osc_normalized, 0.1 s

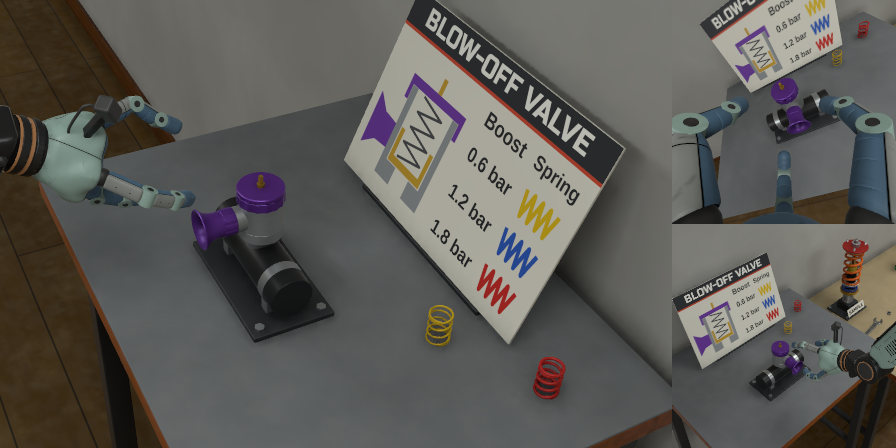R 497 17 207, 88 -8 -48, -45 -51 -74, 89, tips 0 -53 146, 46 26 147, -46 27 146. Base. Camera 154 -800 857, 45 63 -63, 83 -55 5

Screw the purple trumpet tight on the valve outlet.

[-0.002, 0.001, 0.003, 0.001, 0.007, 0.000, -0.27, 0.000, 0.000, 0.000, 0.000, 0.000, 0.000, 0.000, 0.000, 0.000, 0.000, 0.000, 0.000]
